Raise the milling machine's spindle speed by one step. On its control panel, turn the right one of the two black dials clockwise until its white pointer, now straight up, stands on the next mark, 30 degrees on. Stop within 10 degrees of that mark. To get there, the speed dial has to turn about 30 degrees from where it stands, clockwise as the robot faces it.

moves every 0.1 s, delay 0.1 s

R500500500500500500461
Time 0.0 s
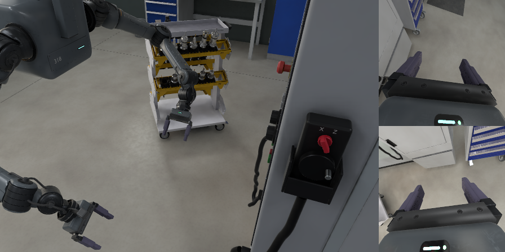C537 R431722396563578502478520405094e320661425 L483722521473568432405494531094e462636622

R505496499499500499500
R513489498498501498500
R523480497498501496500
R531472496497502494500
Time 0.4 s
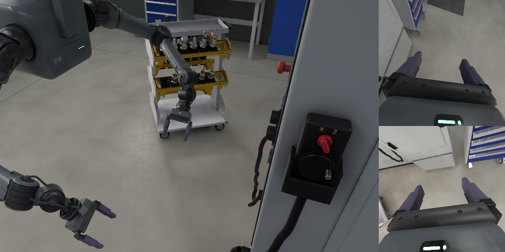C537 R436718395565576500478519404094e322661424 L483722521473568432405494531094e462636622

R535466496496502493500
R537462498496502493500e521505497
R538459499496502493500e523506497
R537458499496502493500e524504495
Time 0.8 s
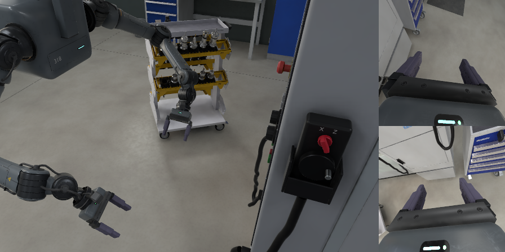C537 R453701394573568493476516404069e331663422 L483722521473568432405494531094e462636622

R536458499496502493500e524502495
R536458500495502493500e526501495
R535457501495502493500e527500495
R534457501496502493500e529499495
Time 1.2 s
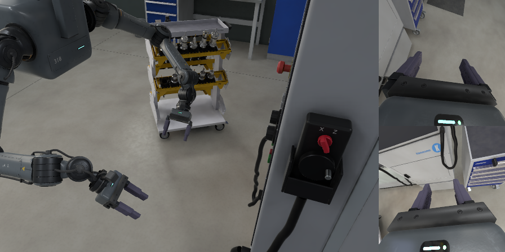C537 R469682394579560487475512404055e343663420 L483722521473568432405494531094e462636622

R534456501496502493500e531498495
R534456501496502493500e532497496
R534456501496502493500e533495497
R534457501496502494500e533494497
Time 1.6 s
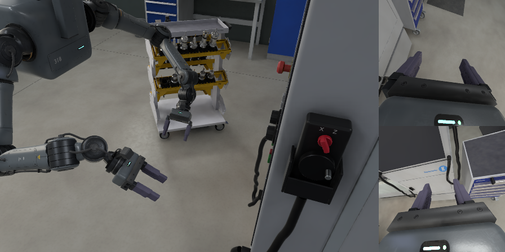C537 R484662395584550481473509404055e357662418 L483722521473568432405494531094e462636622

R534457502496502493500e533492498
R534456502496502493500e532491498
R534457502496502493500e533489499
R534457502496502493500e533487499
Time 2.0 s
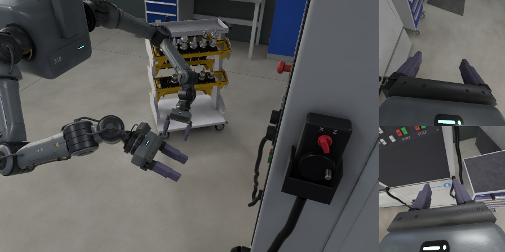C537 R500643396588540475471506405055e372658417 L483722521473568432405494531094e462636622

R534457502495502493500e532485499
R535457501495502493500e532483499
R536458500496502493500e533480500
R537459499496502493500e533478501
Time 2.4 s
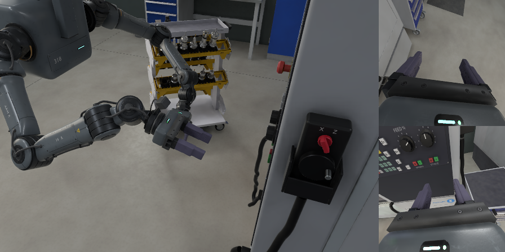C537 R515624396591529470468503405055e387650417 L483722521473568432405494531094e462636622

R536464498496502493500
R534471497496502494500
R527480496497501496500
R520489496498501497500
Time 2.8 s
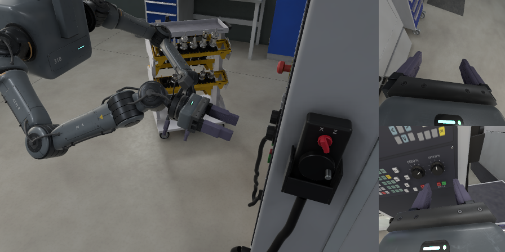C537 R530610395592519467466500406055e399640418 L483722521473568432405494531094e462636622

R511497497
R504500499500500499500
hold
hold
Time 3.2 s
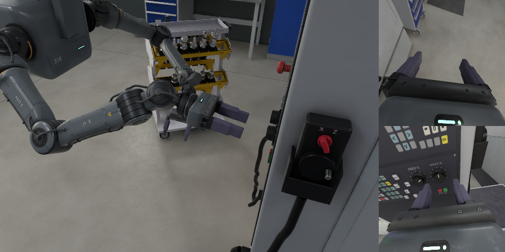C537 R533609394592517466466500406055e401638418 L483722521473568432405494531094e462636622

R509501498
R519503496500501500500
R527503495
R529504494
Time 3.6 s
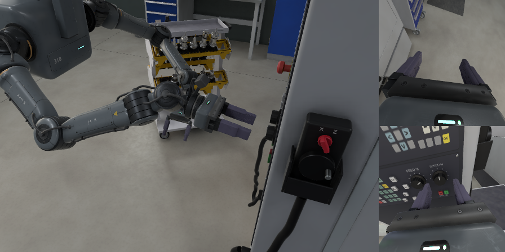C537 R541611393592517465465500406055e406634420 L483722521473568432405494531094e462636622

R525503494
R519503495500500500465e516487511
R512502495
R507501498
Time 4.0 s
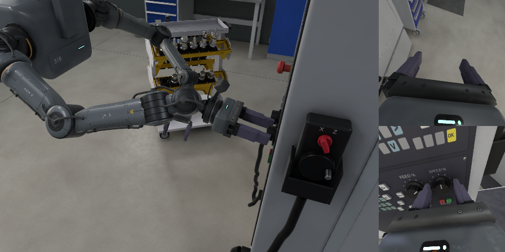C537 R550612390592517465465500406055e414627425 L483722521473568432405494531094e463636622

hold
R500501500
R500501500500500500464
hold
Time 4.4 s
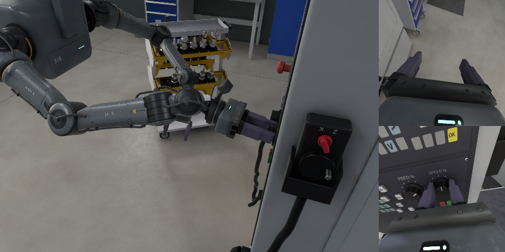C537 R550612390592517465465500406036e414627425 L483722521473568432405494531094e462636622

R500501500501500500500
R500501500506500498500
R500501500512500496500
R500501500515500494500
R500501500517500494500
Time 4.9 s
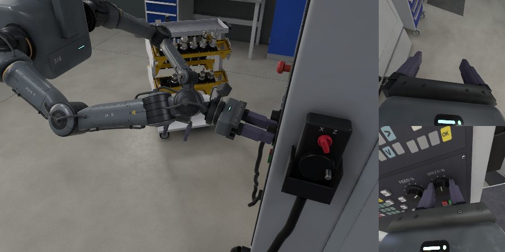C537 R550612390593517468465516408036e414628426 L483722521473568432405494531094e463636622

R500501500517500493500
R500501500517500493500
R500500500516500494500
R500500501514500495500
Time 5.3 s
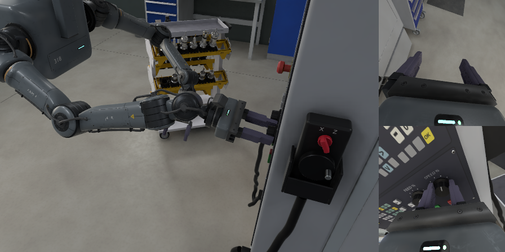C537 R550612390595516472468543415036e415630429 L483722521473568432405494531094e463636622

R500500501508500497500
R500500501503500499500
hold
hold
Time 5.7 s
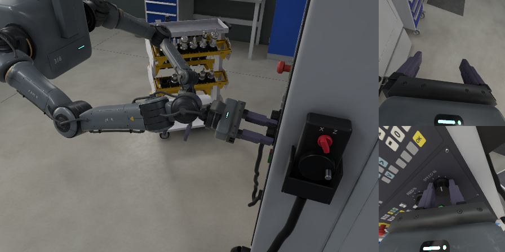C537 R550612390595515474469550419036e415630429 L483722521473568432405494531094e463636622

R500500501500500500519
hold
hold
hold
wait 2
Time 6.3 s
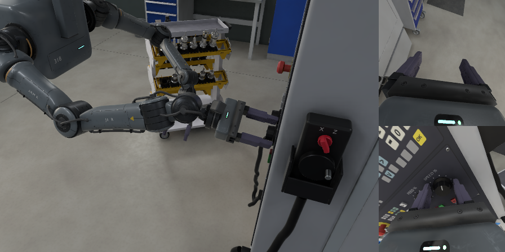C537 R550612390595515474470550419055e415630429 L483722521473568432405494531094e462636622

R495499501
R488498503e493514501
R476497506
R465495510
